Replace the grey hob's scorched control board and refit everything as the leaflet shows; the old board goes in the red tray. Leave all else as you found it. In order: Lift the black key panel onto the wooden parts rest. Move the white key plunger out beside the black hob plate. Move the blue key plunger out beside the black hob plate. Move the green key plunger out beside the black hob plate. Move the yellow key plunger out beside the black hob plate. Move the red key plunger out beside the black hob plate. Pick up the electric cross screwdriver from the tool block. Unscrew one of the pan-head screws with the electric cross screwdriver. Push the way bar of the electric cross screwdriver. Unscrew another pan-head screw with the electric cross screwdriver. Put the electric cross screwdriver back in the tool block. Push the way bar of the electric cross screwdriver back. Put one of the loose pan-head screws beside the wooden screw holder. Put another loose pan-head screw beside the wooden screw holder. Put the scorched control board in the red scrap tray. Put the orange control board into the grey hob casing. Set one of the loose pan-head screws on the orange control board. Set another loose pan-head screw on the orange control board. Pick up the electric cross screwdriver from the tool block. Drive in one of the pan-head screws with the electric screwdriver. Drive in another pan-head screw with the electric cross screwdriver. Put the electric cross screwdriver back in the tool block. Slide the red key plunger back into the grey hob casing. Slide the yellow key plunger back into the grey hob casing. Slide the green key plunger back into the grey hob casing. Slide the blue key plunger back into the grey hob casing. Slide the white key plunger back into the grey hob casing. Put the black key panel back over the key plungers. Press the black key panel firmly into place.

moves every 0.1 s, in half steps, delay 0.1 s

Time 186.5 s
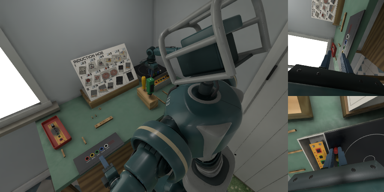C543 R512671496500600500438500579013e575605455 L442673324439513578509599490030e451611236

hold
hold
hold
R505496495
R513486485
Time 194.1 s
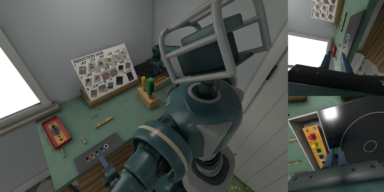C543 R524671505500600500438500579013e579606455 L442673324439513578509599490030e451610236

R528484466e558482497
R548490442e588482491
R549506440
R531526459 L500500500498500500500
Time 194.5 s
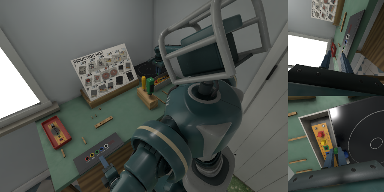C543 R530669497500600501438499579013e591603454 L442673324439513578509599490030e451611236

R515536481
R505532493 L500500500
R502520500
hold
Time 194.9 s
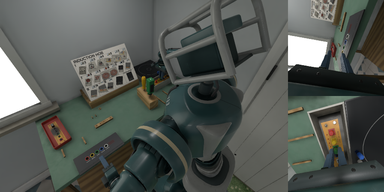C543 R534675492500600500438500579013e597605453 L442673324439514578508599489030e451610236

R500502500
hold
hold
R500500500500500500511
hold
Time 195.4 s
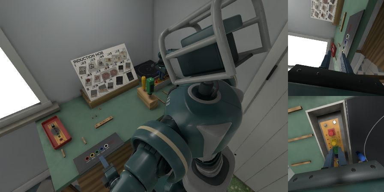C543 R534676492500600500438500579013e597605453 L442673324439514578508599489030e451610236

hold
hold
R500490500
R500470500
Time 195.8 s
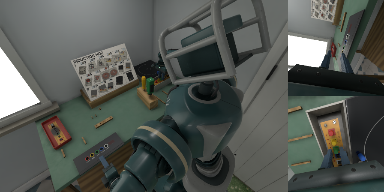C543 R534676492500600500438500579024e597605453 L442673324439514578508599489030e451610236

R495456517
R487458547
R479472569
R476492578
